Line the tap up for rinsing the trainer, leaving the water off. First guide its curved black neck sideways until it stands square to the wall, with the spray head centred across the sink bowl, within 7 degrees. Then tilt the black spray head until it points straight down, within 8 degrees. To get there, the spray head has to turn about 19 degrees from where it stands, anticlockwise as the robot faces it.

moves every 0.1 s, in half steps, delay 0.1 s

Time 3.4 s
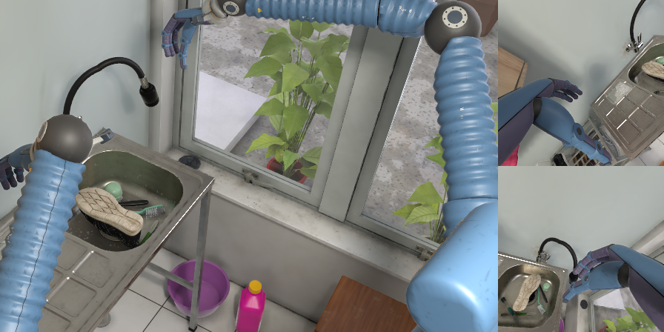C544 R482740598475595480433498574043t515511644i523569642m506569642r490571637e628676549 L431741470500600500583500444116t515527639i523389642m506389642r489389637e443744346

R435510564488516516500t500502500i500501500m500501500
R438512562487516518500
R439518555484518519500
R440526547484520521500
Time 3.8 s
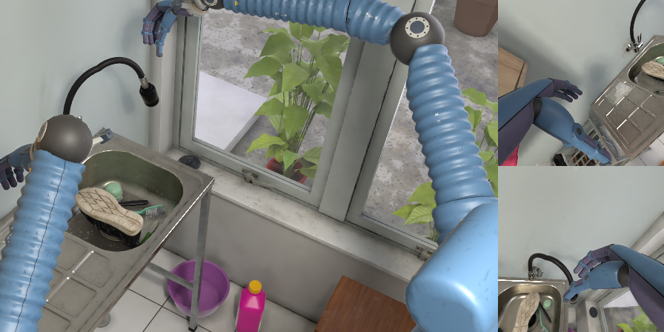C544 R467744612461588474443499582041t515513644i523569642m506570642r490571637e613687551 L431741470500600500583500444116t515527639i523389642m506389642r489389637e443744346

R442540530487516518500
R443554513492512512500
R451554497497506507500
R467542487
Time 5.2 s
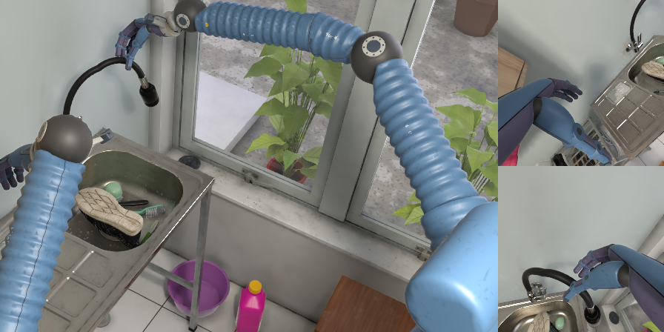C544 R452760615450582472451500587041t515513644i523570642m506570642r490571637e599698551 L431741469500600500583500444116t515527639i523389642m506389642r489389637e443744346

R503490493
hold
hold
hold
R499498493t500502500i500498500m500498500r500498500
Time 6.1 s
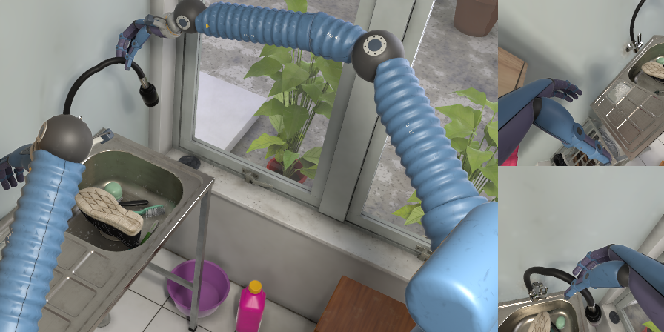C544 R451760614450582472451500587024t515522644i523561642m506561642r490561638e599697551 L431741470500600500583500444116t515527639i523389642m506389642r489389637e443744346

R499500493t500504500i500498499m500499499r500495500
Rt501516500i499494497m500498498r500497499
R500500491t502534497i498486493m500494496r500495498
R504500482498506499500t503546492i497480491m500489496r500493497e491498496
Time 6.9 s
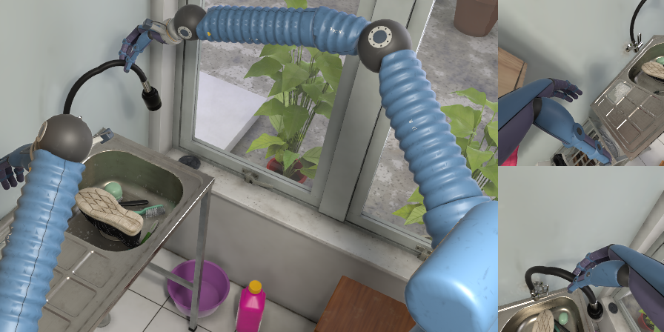C544 R454760606446581477465503594013t514531645i521559642m506559642r490560638e601684546 L431741470500600500583500444116t515527639i523389642m506389642r489389637e443744346

R517502426491536496500r500490496e503476488
R511502428490536498500e501488494
R505502427487536499500e495498497
R501502428487536499500e487508500
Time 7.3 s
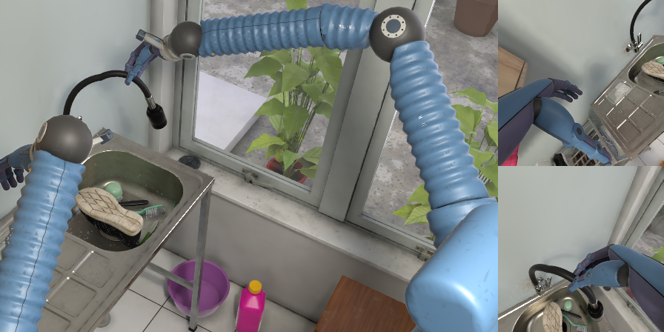C544 R456760593443581487491509599013t514531646i521559642m506559642r489560637e604677544 L431741470500600500583500444116t515527639i523389642m506389642r489389637e443744346

R497502426489536499500e481516502
R491502425488536501500r501492497e475526506
R486502425488536501500e469538510
R484502431488534501500e464546510
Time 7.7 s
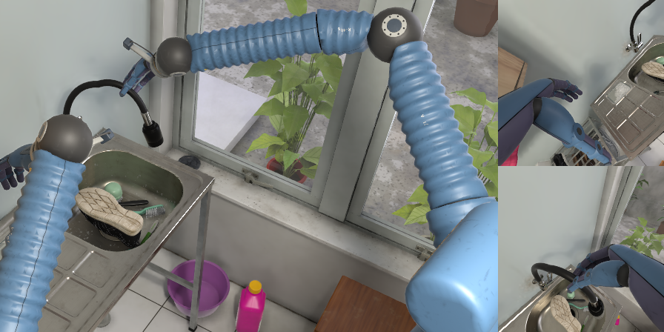C544 R455760580440580499518515597013t514531646i521559641m506559642r490560637e601680544 L431740470500600500583500444116t515527639i523389642m506389642r489389637e443743346

R482502439490528502500e464552512
R484502453492520503500e468548512 L502496496
R489502466492514503500e476538509
R495502478i498477490r500493498e482526505
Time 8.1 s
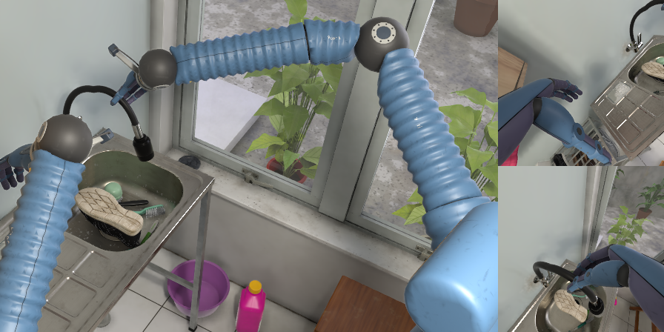C544 R452760573440579506534519592013t514531646i521558641m506559641r490560637e597687546 L431740470500600500583500444116t515527639i523389642m506389642r489389637e443743346

hold
hold
R503500493497496501500t503531494i499482493m500489495r500495499
R508500497497492501500t501511499i500494498m500496499r500498500
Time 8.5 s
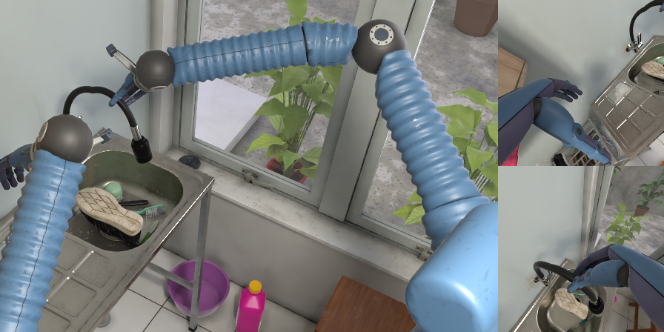C544 R452760572440579505534520592013t515530646i522558641m506558641r490560637e597688546 L431741469500600500583500444116t515527639i523389642m506389642r489389637e443744346

R509500500497492501500t500501500i499500500m500501500r500501500
R512498499496494503500t499501500i499501500
R519490498t499501500i499501500m500501500r500502500
R529480496500496500500t499501501i500501500m500501500r500502500 L502496496
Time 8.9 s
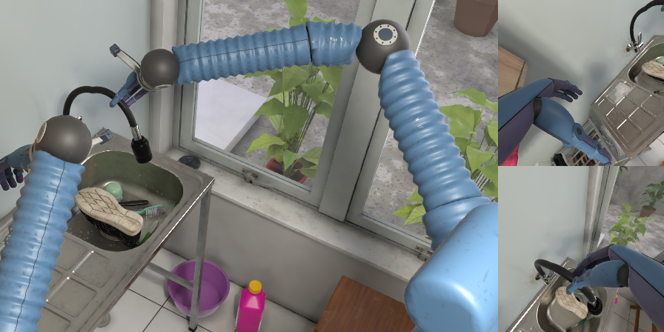C544 R453760572439579502530521593018t515527645i521560642m506560642r490561637e600688548 L431741469500600500583500444116t515527639i523389642m506389642r489389637e443744346

R546470491501492498500t499499501i500503500m500503500r500504500 L502496496
R562470489501484498500t500491500i500507500m500507500r500507500e561500520
R564490490502476496500t500486499i501510500m500509500r500509500e565514526
R556518493500472496500t501484498i501512500m500511500r500511501 L503496499
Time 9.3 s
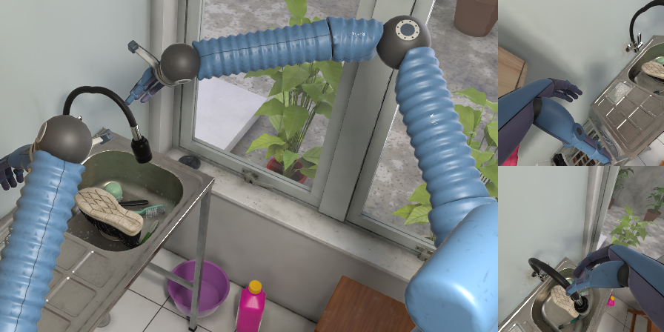C544 R465756570440580496519519596031t514520646i521567642m506567642r490568637e614687552 L431740469500600500583500444116t515527639i523389642m506389642r489389637e443744346

R538546494500470496500t500486498i501512500m500511500r500511501
R523564493502470496500t500487498i501512500m500511500r500511500
R510576489502474496500t500488498i501511500m500511500r500511500e503544517
R502582486502478496500t500491498e483528508 L498498495
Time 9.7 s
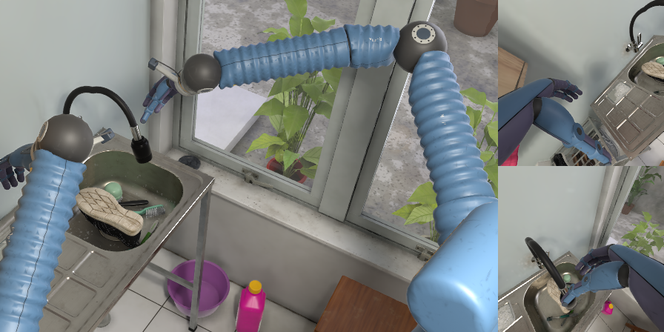C544 R471769569445582484499518598064t515503643i523582642m506581642r490583637e621693556 L431740470500600500583500444116t515527639i523389642m506389642r489389637e443744346

R496586485502484496500i500503500r500503500e466512497
R490576484501488498500i500500501
R491562487
R493542490500498500500i500499500
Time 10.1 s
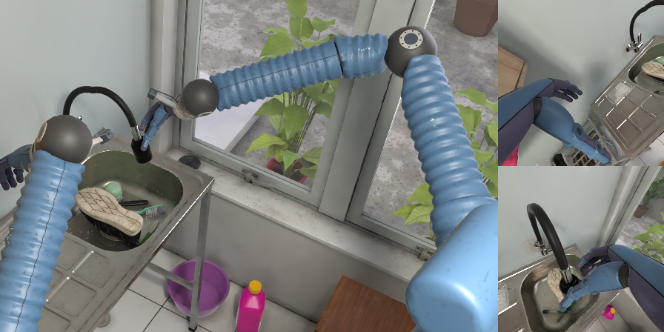C544 R469787566448583480490518598071t515499643i523585643m506585642r490586637e616696556 L431741469500600500583500444116t515527639i523389642m506389642r489389637e443744346

R495524491
R498510495 L504496497
R500502496
hold
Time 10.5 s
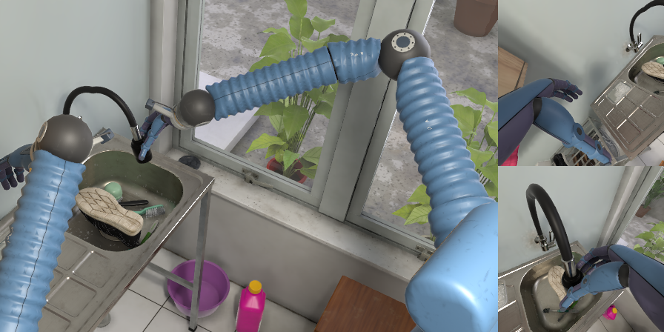C544 R469791565448583479490518598070t515499643i523584642m506585642r490586637e614698556 L431740470500600500583500444116t515527639i523389642m506389642r489389637e443744346

hold
R501496498
hold
hold
R501496498
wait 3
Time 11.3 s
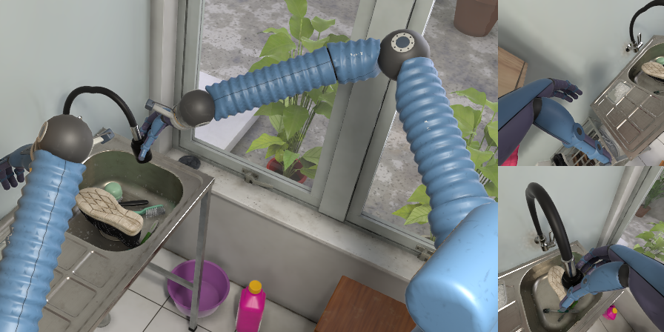C544 R469791565448583479490518598070t515499643i523585642m506585642r490586637e614698556 L431741469500600500583500444116t515527639i523389642m506389642r489389637e443744346

R498498495t500504500i500497500m500497500r500497500
R496500494t500507501i500493500m500493500r500493500
R496500494t500510501i500490500m500490500r500490500
R498500495499502497500t500499500i500489500m500489500r500489500
R497502496i500489500m500489500r500489500
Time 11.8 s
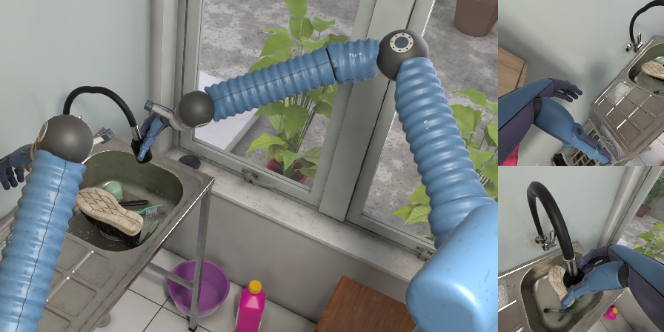C544 R468792565448583479490518598056t514505643i523576642m506576642r490577637e613698556 L431740469500600500583500444116t515527639i523389642m506389642r489389637e443744346

R496504498t501502500i500501500m500501500r500495500 L499498497
R495508497503500504500t502522503i499495498m500499499
R490512498505500509500t502541502i498487496m500496498
R482524505508500515500t503551500i498477493m499488496
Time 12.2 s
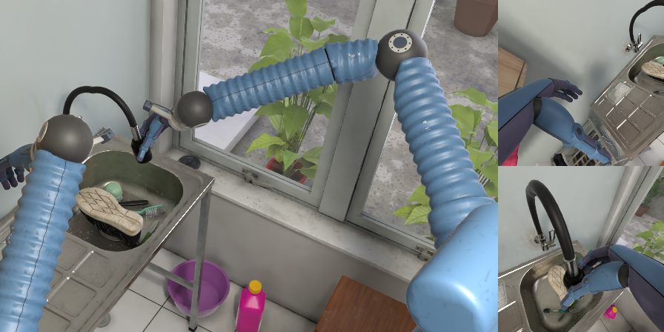C544 R467792565447583480490517598053t514505644i523573642m506574642r490570638e613699556 L431740469500600500583500444116t515527639i523389642m506389642r489389637e443744346

R477532511510500520500t504546499m499487496
R473536516511500523500t505541498i498475492m500485496e481544509
R471534515511500523500t504539497e467528500
R471528515510500520500e460510492
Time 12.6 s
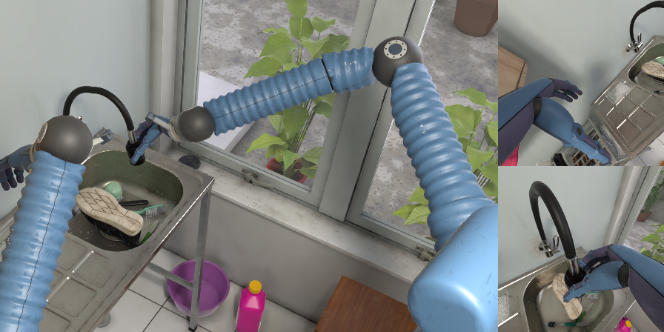C544 R462798567435575487489507599045t513514646i523573642m506574642r490571638e610705557 L431741469500600500583500444116t515527639i523389642m506389642r489389637e443744346

R474522512507500519500m499486495e457504489
R481516509504500515500e463502489
R486510507503498508500e469500490
R491506505501498503500e478504494
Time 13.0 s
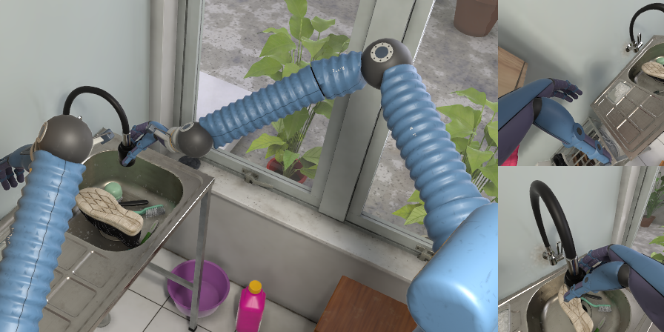C544 R458802569427567491488500599044t512515647i523573642m506574642r490571638e604704555 L431741469500600500583500444116t515527639i523389642m506389642r489389637e443744346

R496504503499500502500e484506497
R496502503e486508498
Rt505537496m500486496
Rt504528498i498481495m500489497
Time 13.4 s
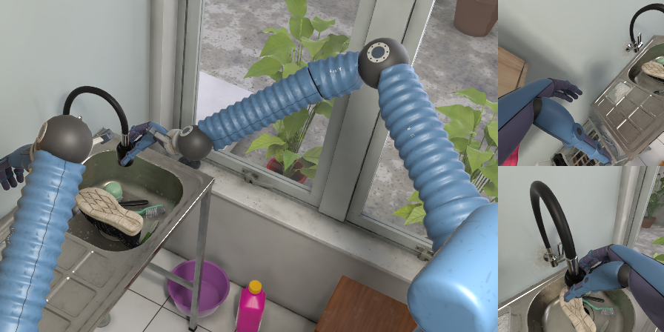C544 R457802570426567492489499599044t512515647i523573642m506574642r490571638e604704555 L431740469500600500583500444116t515527639i523389642m506389642r489389637e443744346

Rt501510500i499493498m500496499
R497500501t500503502i500501500m499500500
Rt500503502m500501500r500501500
Rt500501499i500501500r500502500
